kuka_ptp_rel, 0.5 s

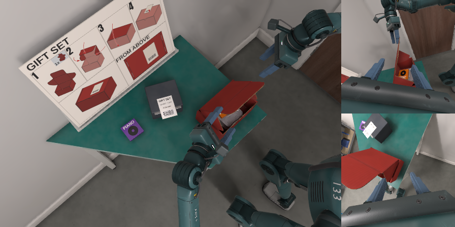R joints 97 60 -76 113 -80 81 29, 455 -192 212, 27 35 -90, 47 -86 -19, 63. L joints 51 41 -32 110 -68 64 105, 441 58 249, 6 -95 -29, -78 14 -61, 72. Torso joints 306. Base. Camera 398 347 1045, 21 -25 -94, -78 -63 -1

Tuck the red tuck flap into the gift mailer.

R: PTP_REL {A1 0.39, A2 -0.18, A3 0.10, A4 -0.09, A5 0.09, A6 0.71, A7 1.97}
R: GRIP(23.5)
L: PTP_REL {A1 0.90, A2 -0.44, A3 -0.56, A4 0.09, A5 0.67, A6 -0.73, A7 3.94}
L: GRIP(31.7)
